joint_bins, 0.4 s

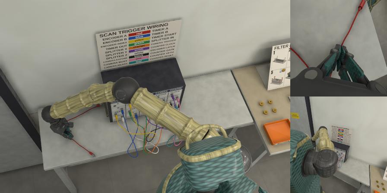R joints 100 -13 35 60 -36 -64 22, 787 174 36, -23 -10 -97, -41 91 0, 2. Torso joints 787. Base. Camera 11 340 1729, 36 -34 -87, -65 -76 3

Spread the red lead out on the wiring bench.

143 134 134 130 129 122 125 0 128 128 128 128
